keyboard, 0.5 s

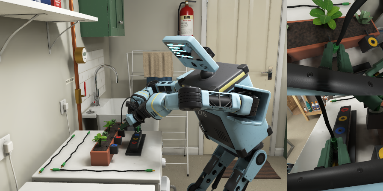R -47 531 1504, 16 33 -93, -99 1 -17, 11. L -129 492 1427, -69 59 42, 51 -2 86, 11. Base. Camera 1447, 0 22 98, 100 2 0

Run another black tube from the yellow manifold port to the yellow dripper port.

R> a1 r5 w7 z16 L> d5 r7 s2 z16
